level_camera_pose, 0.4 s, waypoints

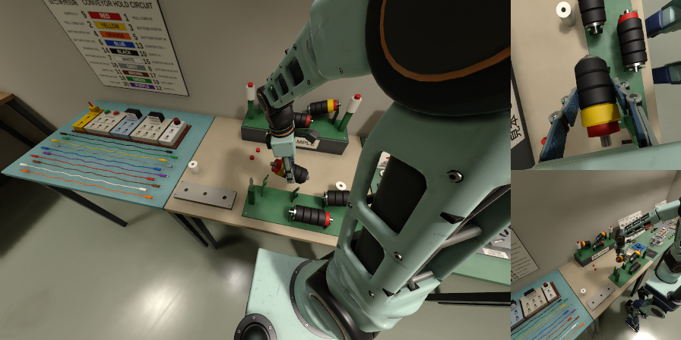R 123 486 356, 28 96 -5, -14 -1 -99, 58. Base. Camera 657, 0 80 59, 100 0 0
R531621339528596495486499401058 B500500500

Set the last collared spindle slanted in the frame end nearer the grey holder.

R531628335533594492479499402049
